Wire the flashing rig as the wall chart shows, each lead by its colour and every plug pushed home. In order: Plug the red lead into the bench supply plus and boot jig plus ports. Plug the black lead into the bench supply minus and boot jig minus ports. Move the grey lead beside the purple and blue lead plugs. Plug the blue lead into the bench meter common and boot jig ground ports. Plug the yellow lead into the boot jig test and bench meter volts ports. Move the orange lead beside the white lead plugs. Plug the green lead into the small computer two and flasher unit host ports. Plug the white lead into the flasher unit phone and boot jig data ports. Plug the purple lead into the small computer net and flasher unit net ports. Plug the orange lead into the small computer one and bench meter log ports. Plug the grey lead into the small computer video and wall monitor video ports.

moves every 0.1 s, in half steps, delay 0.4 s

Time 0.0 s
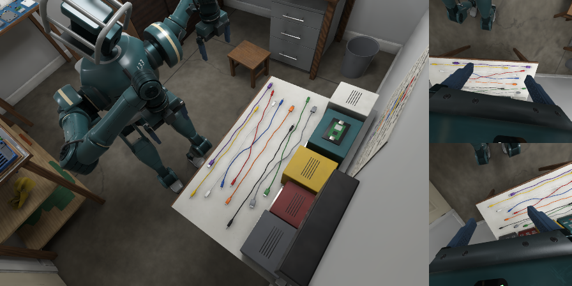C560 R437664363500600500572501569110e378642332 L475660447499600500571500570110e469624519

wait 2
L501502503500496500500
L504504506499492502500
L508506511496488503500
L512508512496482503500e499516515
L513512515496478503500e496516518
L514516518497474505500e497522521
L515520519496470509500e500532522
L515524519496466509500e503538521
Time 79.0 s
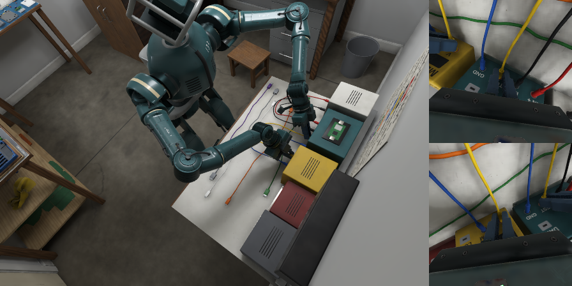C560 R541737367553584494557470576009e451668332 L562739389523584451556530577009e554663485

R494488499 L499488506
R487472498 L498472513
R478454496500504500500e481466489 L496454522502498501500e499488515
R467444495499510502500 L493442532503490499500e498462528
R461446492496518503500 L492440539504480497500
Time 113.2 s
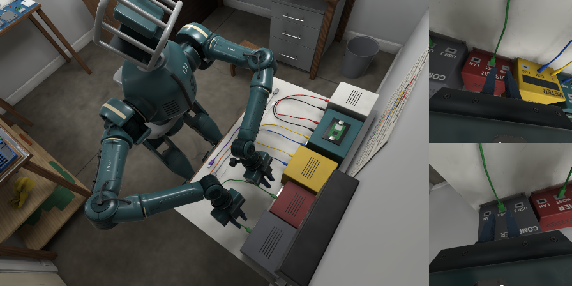C560 R486722299534588468568500573022e399653296 L517723336542588478549498587019e516653417

R471500528500534500500e520488505 L506500585500460500500
R470504530500534500500e521496503 L506500585502460501500
R468508529502534501500e522498504 L504500584502460501500
R468514529502534501500 L504502584500462500500
R468514529500534500500 L506502583500462500500
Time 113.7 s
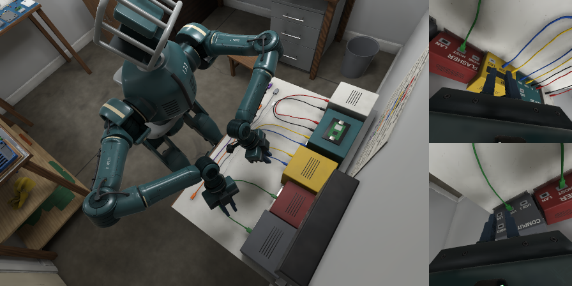C560 R478717307523588459587501549019e401649298 L518717359547588494515499599019e521646428

R470514530500534500500 L506500583502460501500
R470516530500534500500 L505500582502460501500
R468518529500534500500 L504500584500462500500
R468518529502534501500 L506500585500462500500
R470516530502532501500 L506500583500460500500
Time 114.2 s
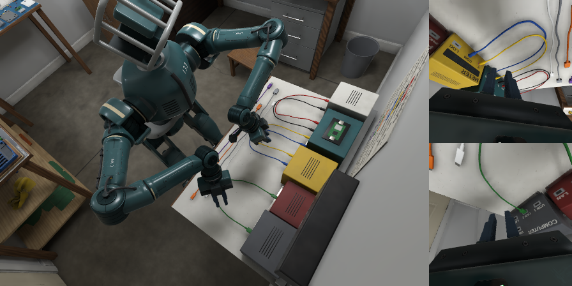C560 R470719315509588454598500519019e407648299 L519717381546588510479499598019e526644439

R470516530499534502500 L505500582500460500500e509496560
R468518529499534502500 L504500584500462500500e505496563
R468518529500534500500 L505500582500462500500
R471520528500534500500 L505500578502464501500
R475528524500534500500 L504500566502470501500
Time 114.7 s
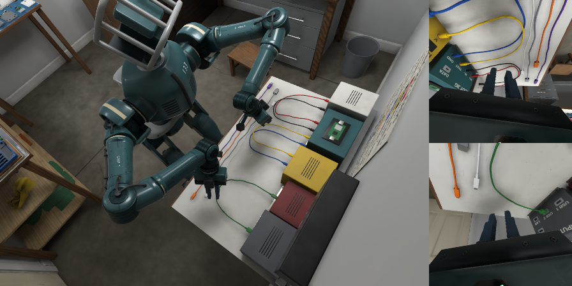C560 R461723323494588454599500488019e413651300 L520717404539588526446500584019e530644454

R483540516502532501500 L502500546500478500500
R489544508502526501500 L501500525500486500500
R496538503500520500500e513518504
R499526502500512500500 L501500503
hold
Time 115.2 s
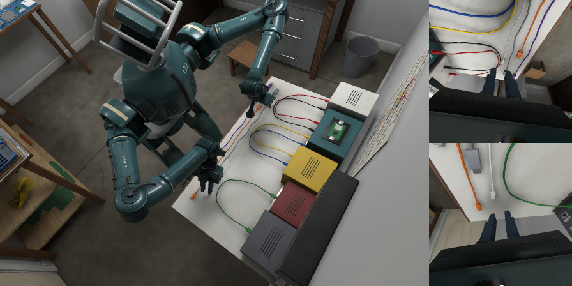C560 R454729331480588457590500457019e418656301 L521717425529588537421500562019e531645471

R500502500
hold
hold
hold
hold
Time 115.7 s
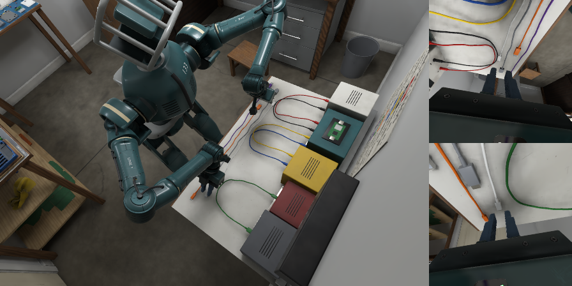C560 R452737332473588461583501444019e421660302 L521717428526588539418500557019e531645474

R503500499
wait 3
R500508504500504500500
R500516509500506500500
R500526509500506500500
R501530507
R501524503
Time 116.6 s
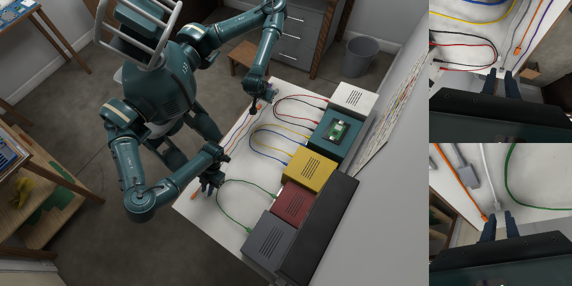C560 R453737332473588461583500444019e421660302 L521717428526588539418500557019e531645474

R502516501
R500508500
hold
R500502500501500498480
hold
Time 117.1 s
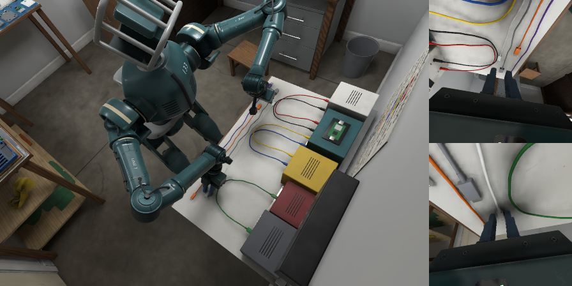C560 R453744333472588462581500441019e423664303 L521717428526588539418500557019e531645474

hold
hold
hold
hold
R498494499
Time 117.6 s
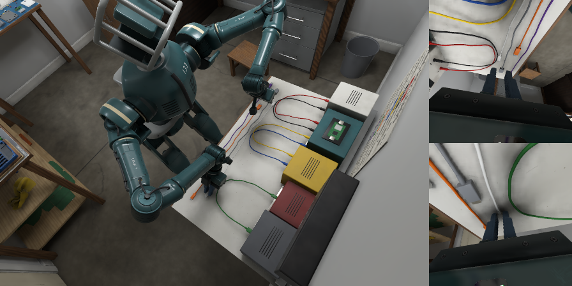C560 R453744333472588462581500441011e423664302 L521717428526588539418500557019e531645474

R497488496 L500502500
R492480489 L500510500
R483476476 L500522500
R471482459 L501532498500502500500
R461492443 L501540498
R457498442 L500548500
R462498446 L498552499e505520485
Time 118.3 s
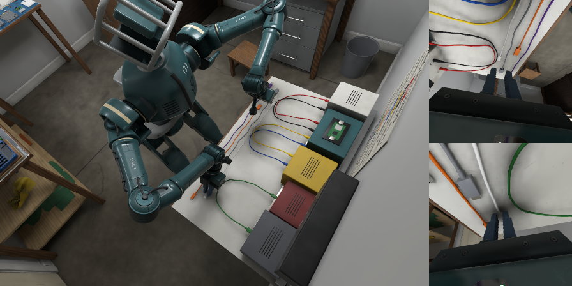C560 R452742332473589462581500441011e422663302 L521717428526588539418500557019e531646474

R475500464 L500554500
R487500480 L501554498
R496500494 L501542498
L500528500
L500512500498502499500
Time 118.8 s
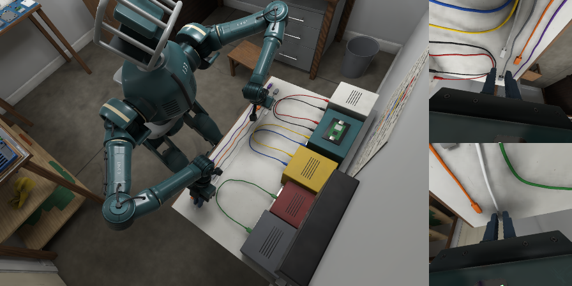C560 R443739319473589463581500441011e404660296 L521729428527588539418499557019e533651471

hold
L500500500500500500500
hold
L499500502500500500481
L504504506500502500500
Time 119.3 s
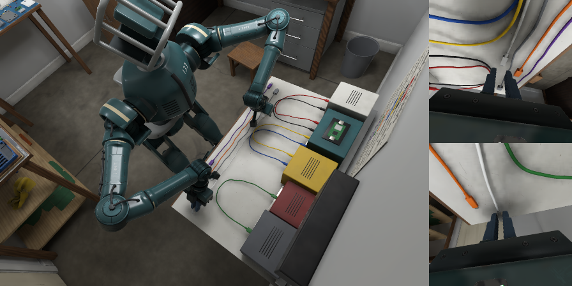C560 R441739317472589463581500441011e401660296 L521738428527588538419500558019e533656468

L509508513500504500500
L514514522500506500500
L516518526500506500500
L514522518500504500500
L506522510
L503518504
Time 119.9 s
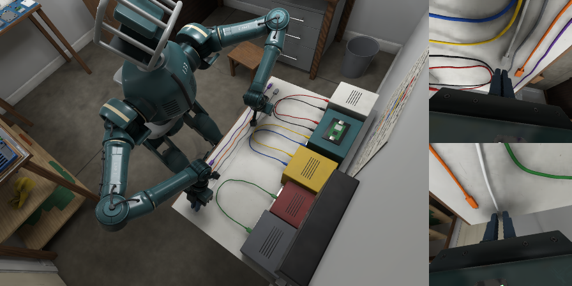C560 R441739317472589463581500441011e401660296 L522739429528588538419500559000e533656470

L502512501
hold
L498502499500500500518
hold
L499500497
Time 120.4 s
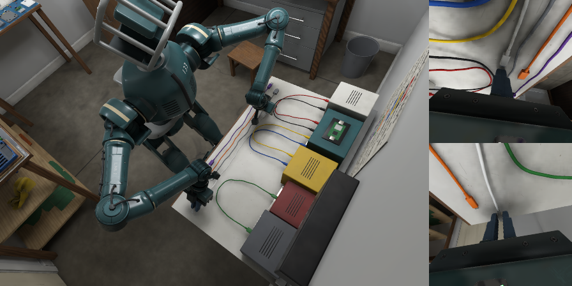C560 R441739317472589463581500441011e401660296 L525744434529588537421500562000e533659474

L497500496
L494500495
L487502485
L482502478
R500500500 L478502472
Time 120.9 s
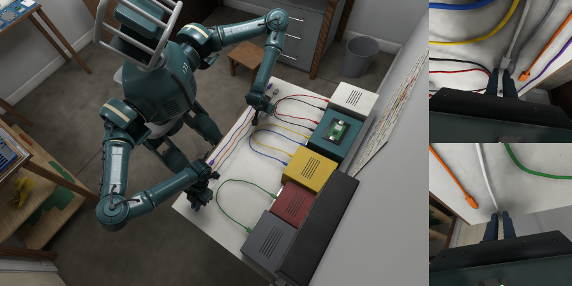C560 R441739317472589463580500441011e401660296 L525745433529588537421500562015e534659473

L478502472
L482502478e500500469
L486502482499500502482e500498478
L492502489
hold
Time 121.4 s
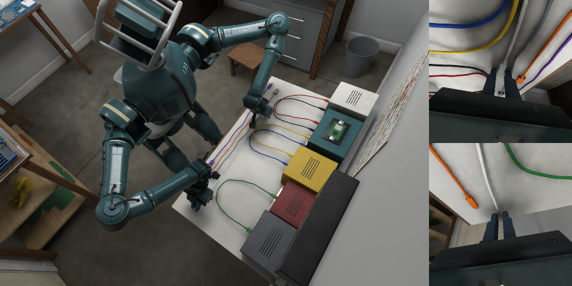C560 R441739317472589463581500441011e401660296 L522745430529588538421500562018e534660468

hold
hold
hold
R502490501 L501494498
R502478501 L501480498
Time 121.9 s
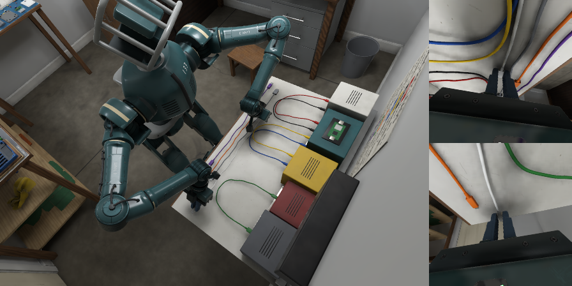C560 R441739317472589463581500441011e401660296 L519745426529588538421499562011e534660463

R501462503 L500456500
R498450504e492470503 L498434499
R498438504 L500414500
R497430501 L499402502
R497416501 L499396502501500498500e487442523
R499408502 L499396502501502498500e485444522
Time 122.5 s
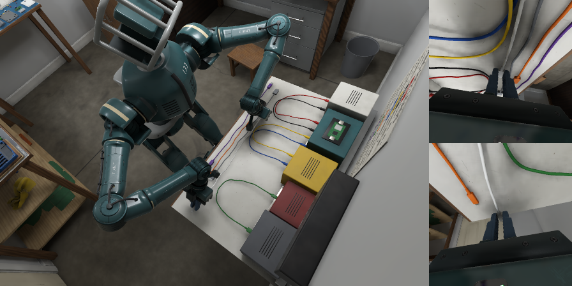C560 R441735317473589463580500441011e400658296 L519741426529588537421500562011e534658465

R504408502499498502500e491444514 L502402501502504501500e481444520
R512420503499492502500e501442516 L504416495502508501500e478438514
R531448509499484502500 L512442484501516498500e483454503
R547478514500474500500 L520470476501526498500e491480496
R559502515500466500500 L527492471502532501500e499498493
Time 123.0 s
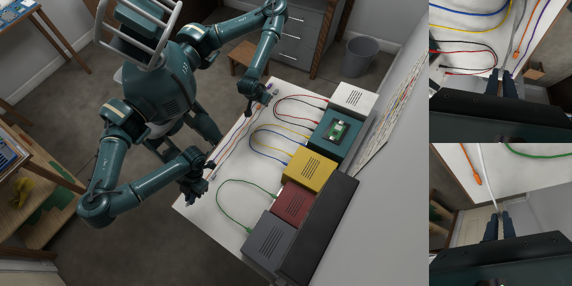C560 R441714318473589463581500441011e396649297 L518715425529588536422500562011e531644471

R567512517500464500500 L529502467500536500500e501502494
R568514520500462500500 L528506465500538500500
R568514520500462500500 L528506465500538500500
R566512519501462498500 L528504465500536500500
R569508518501460498500 L528504465500536500500
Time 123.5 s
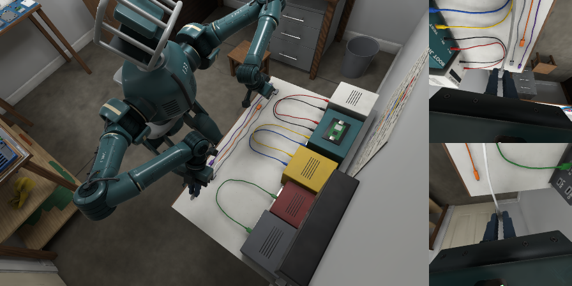C560 R450703321479588458590500457011e402639300 L522701421535588532434499575011e528635472

R569506518501460498500 L528504465500538500500
R568506520500462500500 L529506467500538500500
R568504520500462500500 L529506467498536499500
R566502519501462498500e532496517 L530504466499536497500
R567500517499462497500e529504514 L528504465501538498500
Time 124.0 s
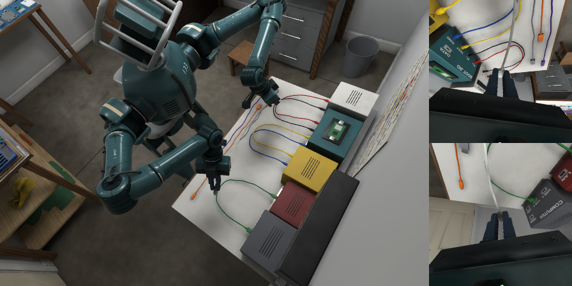C560 R468706326495588454600501491011e416640304 L530703412543588518463499593011e528637471

R569502518498462499500e529514509 L527504467500538500500
R568508520500462500500 L529506467500538500500
R568514520500462500500 L530504466500538500500
R566520519501462498500 L528504465500536500500
R566526519501462498500 L528504465500536500500
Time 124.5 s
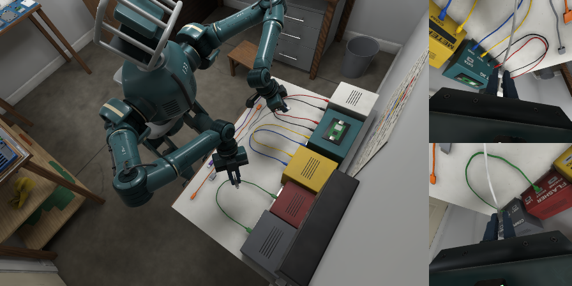C560 R487707331512588455597501526011e425641308 L538704402548588503498498600011e529639472

R566532519501462498500 L527506467500536500500
R566536516500462500500 L528506469499536497500
R556536509500466500500 L527510471499534497500
R544532501501470498500 L524514474500528500500
R527522495501480498500 L518514482500520500500
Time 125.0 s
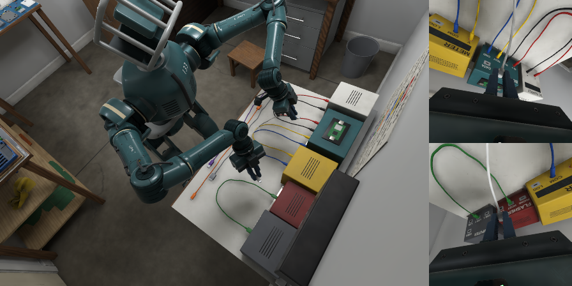C560 R505711336526588462582501558011e433646311 L546706393545588487532498595011e530642474

R514514494500488500500 L510510489500512500500
R506506496 L505506498
hold
L500500500500500500500
hold
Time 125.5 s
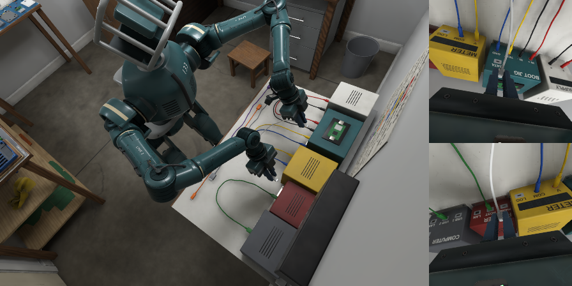C560 R518720337536589471562501579011e438652313 L553709386540588475557498582011e531646474

R499502502 L500502500
R502514501 L498512499
R504528500 L498528499
R506544501 L498544495
R508554502 L498554495
R510554498 L499554493
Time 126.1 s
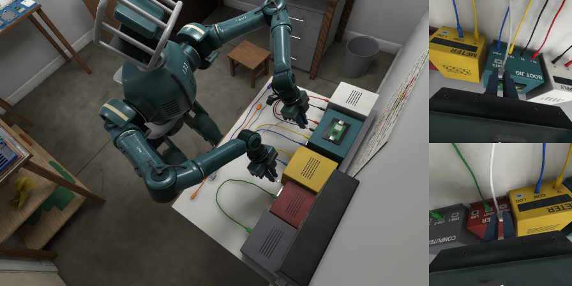C560 R519721337537589471560501580011e438653313 L553710386540588474558498581011e531647474

R511544496 L503544493
R512526494 L509528491
R512512493 L512514490
R514502489 L512504490
R513500491 L513500491
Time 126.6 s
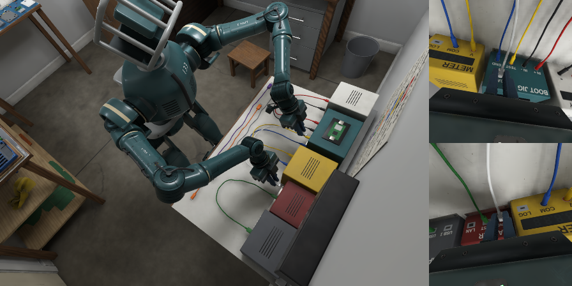C560 R521734337536589471560501580011e441659315 L553722385539588474559498581011e533652471

R510500494 L510498494
R510500494 L507498495
R508500493499500497500 L507498495498500499500
R507500495
hold
